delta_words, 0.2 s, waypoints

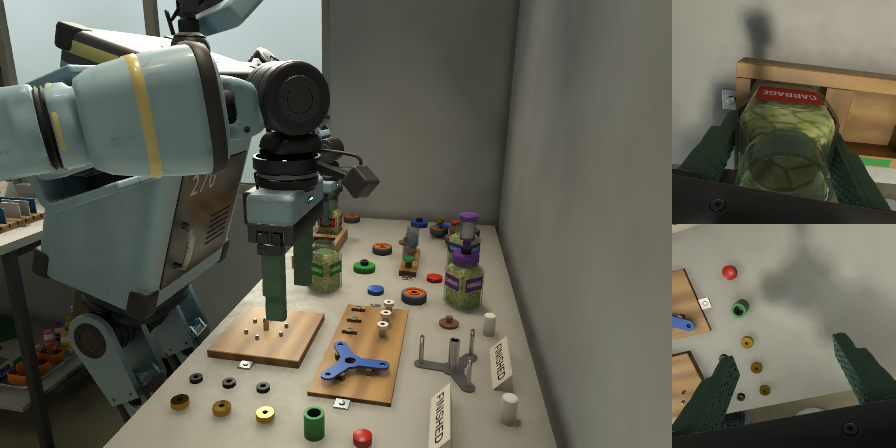R -51 228 508, 0 100 1, -24 1 -97, 80. L -19 415 1469, 1 100 0, -33 0 -94, 68. Base. Camera 494, 0 28 96, 100 0 0

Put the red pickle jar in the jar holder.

R right 0 L down 4 tipaway 0 close 9 B500500500
